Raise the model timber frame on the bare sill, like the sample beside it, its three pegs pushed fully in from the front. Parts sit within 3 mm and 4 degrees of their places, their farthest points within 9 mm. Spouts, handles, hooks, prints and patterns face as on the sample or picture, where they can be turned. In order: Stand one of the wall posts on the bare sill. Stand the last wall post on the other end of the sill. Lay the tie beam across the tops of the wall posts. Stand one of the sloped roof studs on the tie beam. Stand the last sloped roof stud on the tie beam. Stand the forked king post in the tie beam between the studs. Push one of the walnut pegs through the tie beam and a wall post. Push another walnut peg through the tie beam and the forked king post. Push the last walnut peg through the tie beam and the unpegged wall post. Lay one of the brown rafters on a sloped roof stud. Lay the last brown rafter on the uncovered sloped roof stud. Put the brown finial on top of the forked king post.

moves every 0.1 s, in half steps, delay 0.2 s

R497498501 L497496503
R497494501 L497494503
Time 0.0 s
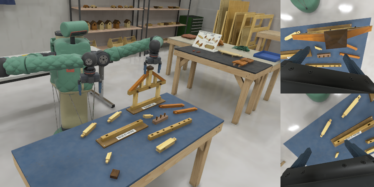C526 R434654551499600500592501540110e309616544 L534649648500600500592500540110e543611773

R497486501e509494499 L497486501e501478492
R497472501e509480499 L497472501e501464492
R496460501e509468499 L497460503e501452492
R495452502e511462500 L497452503e499446491
R497446503e511460500 L497446503e497442490
R497450501e513462500 L497448501e499442491
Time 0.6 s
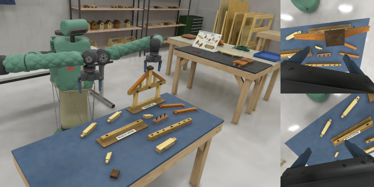C526 R434649551499600500592501540110e308612544 L534644648500600500592500540110e543607773

R498454499e511464498 L497452501e501446492
R498454499e511462498 L497454501e501446492
R497450501e511460500 L497452503e501444492
R497452503e511462500 L497452503e501446492
R497452503e511462500 L497450503e499446491
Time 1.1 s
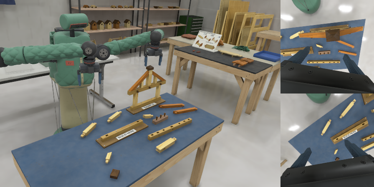C526 R434637551499600500592501540110e309600544 L534631647500600500592500540110e543595772

R497458501e511464500 L497456501e501448492
R496460501e511466498 L497460503e501452492
R497458501e511464498 L497458501e501448492
R497452501e511462498 L497452503e499444491
R497454501e511462498 L497454503e501446492
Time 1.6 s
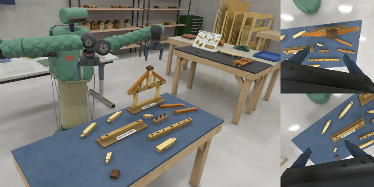C526 R434626551499600500592501540110e309589544 L534620648500600500592500540110e543584773

R496454501e511460500 L497452503e501446492
R496456501e511462500 L497454503e501446490
R497454501e511462498 L495454502e501444490
R497460501e511464498 L496460501e501448490
R497470503e511472498 L497470501e503458491
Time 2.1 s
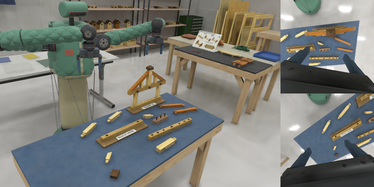C526 R434615551499600500592501540110e308578544 L534610648500600500592500540110e543573773

R497482503e511486498 L497482503e503474492
R497492501 Le501484492
hold
hold
hold
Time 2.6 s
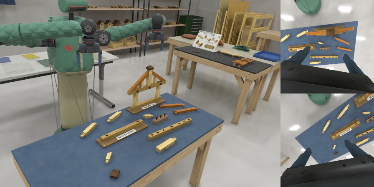C526 R434608551499600500592501540110e308571544 L534603648500600500592500540110e543567773

hold
B501503500
B506511500
B512521500
B517531500
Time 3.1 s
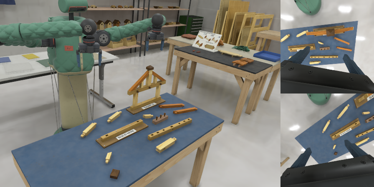C526 R434608551499600500592500540110e309571544 L534603648500600500592500540110e543566773

B521539500
B523542500
B522542500
B520538500
B516530500
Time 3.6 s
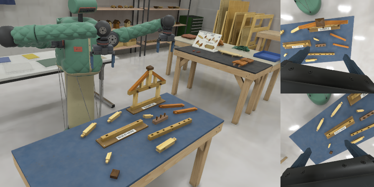C526 R456609549499600500592501540110e328571542 L556604645499600500592500540110e562567771

B510518501
hold
hold
hold
hold
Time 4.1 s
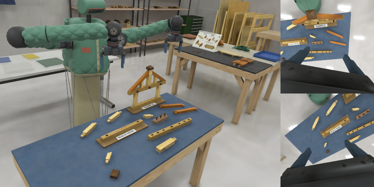C526 R467608548499600500591501540110e340571541 L567603645500600500592500540110e576565770

hold
hold
hold
hold
hold
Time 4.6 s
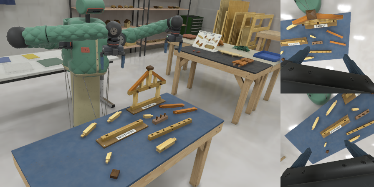C526 R468608548499600500591501540110e342571541 L568604645500600500592500540110e576567770

hold
R493508502500502500460
R490522503503504499460
R482544502508508496460
R471564503515514495460
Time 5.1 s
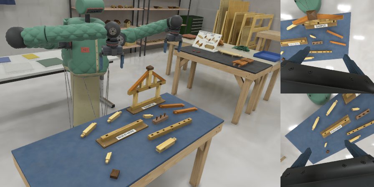C526 R466610548499600500592501540110e341571541 L567603645500600500592500540110e576566770

R461584503519520494460
R456594504523522495474e452574492
R456602504525524494500e449578495
R456604506525524496500e452578498
R456606506524522498500e455578501
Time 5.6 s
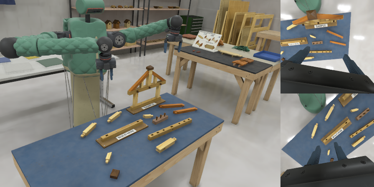C526 R458630549505599515597491524044e331585539 L567603645500600500592500540110e576566770

R454608503522522497500e452580504
R456604504522520497500e455578507
R453606502524520498500e452572511
R454606503523520500500
R453606500523520502500
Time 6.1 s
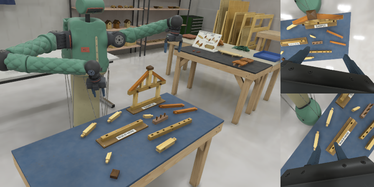C526 R448658550512593534599486502044e315604540 L567603645500600500592500540110e576566770

R454604503525520502500
R456602504525518502500
R456604506525520502500e474564519
R456602504527520503500e476558519
R458596504526518505500e483556517
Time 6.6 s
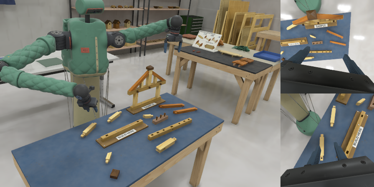C526 R437684550518585550598489484044e303622545 L567603645500600500592500540110e576567770

R464590506526516505500e490556516
R475576510520514503500
R485560512514510503500
R494540511508504503500
R499524510
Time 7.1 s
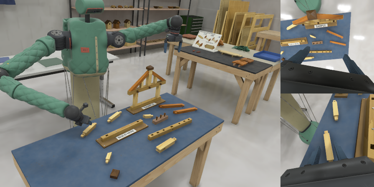C526 R428710552525572565594499466044e297636550 L567603645500600500592500540110e576567770

R500510506
hold
hold
hold
hold
hold
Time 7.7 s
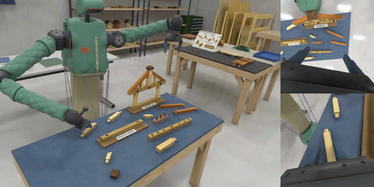C526 R428715554524571566594500465044e297640551 L567603645500600500592500540110e576567770

R497494501
hold
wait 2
R499504504
R501514509
R505526515500502500500
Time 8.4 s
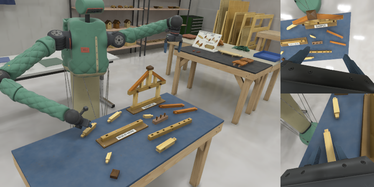C526 R428715554524571566594500465044e297639551 L567603645500600500592500540110e576567770

R510536519
R509536518
R507530515
R502520511
R502510507
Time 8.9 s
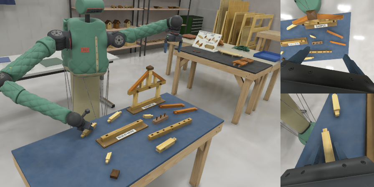C526 R430722557525571566593501464044e299643551 L567603645500600500592500540110e576567770

R499504504
hold
R497498501501500498460
R499496502501500498460e510496495
R497496501500500500460e510496495
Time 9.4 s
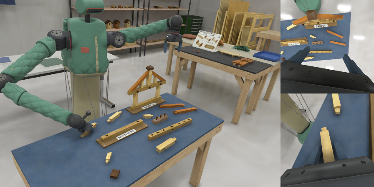C526 R430726558525571566593501464044e300645552 L567603645500600500592500540110e576567770

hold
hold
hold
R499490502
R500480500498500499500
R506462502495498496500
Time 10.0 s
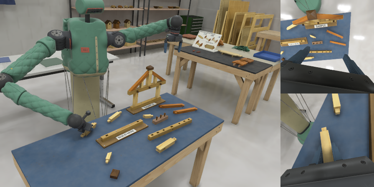C526 R430725558525571566593500464027e300644551 L567603645500600500592500540110e576567770

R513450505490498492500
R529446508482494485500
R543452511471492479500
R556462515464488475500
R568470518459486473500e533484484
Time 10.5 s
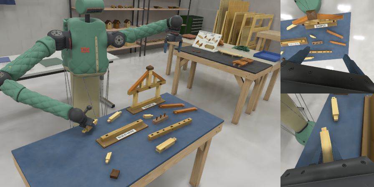C526 R434717559528574561594492467027e299641550 L567603645500600500592500540110e576567770

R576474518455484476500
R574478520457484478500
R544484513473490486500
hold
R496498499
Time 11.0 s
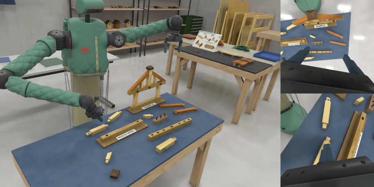C526 R452709563538585537592464487000e307636547 L567603645500600500592500540110e576567770

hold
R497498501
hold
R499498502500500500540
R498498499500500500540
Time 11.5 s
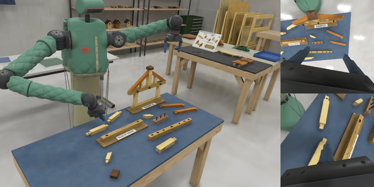C526 R454709564540585534592461490000e308636546 L567603645500600500592500540110e576566770

R497498501500500500540
R497496501500500500521
hold
hold
R497498501
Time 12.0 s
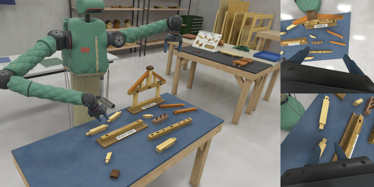C526 R454709564539586534592462490044e308636546 L567603645500600500592500540110e576567770

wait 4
R496498501
hold
hold
hold
R496488501
R492478497500502500500
R487468493504506499500
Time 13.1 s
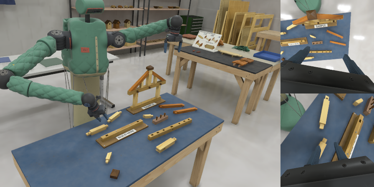C526 R454709564539586534592462490044e308636546 L567603645500600500592500540110e576567770

R484466490510512501500
R481478487516520503500
R480494484521526505500
R473510480529534508500
R468516476535540510500
